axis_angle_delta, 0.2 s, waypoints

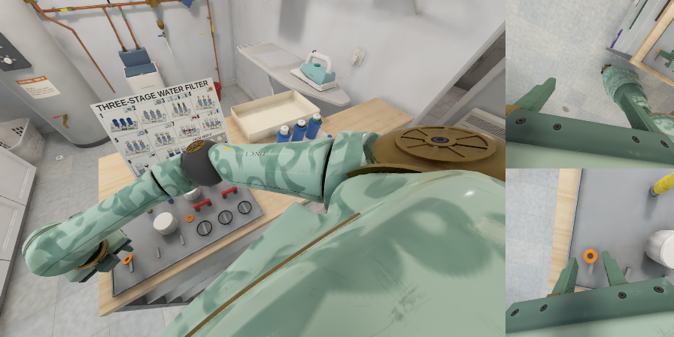R 422 156 53, 19 6 -98, 18 -98 -2, 42. L 318 466 334, 0 0 -100, 0 -100 0, 110. Base. Head -43 52. Camera 98 -51 576, 44 -42 -79, -69 -73 0

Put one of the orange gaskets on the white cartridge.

right position: 0.4 0.1 -2.0; rotation: 0.71 -0.60 -0.37 0.1
left position: 0.0 0.0 0.0
base: 0.0 0.0 0.0
head: 0.1 0.0
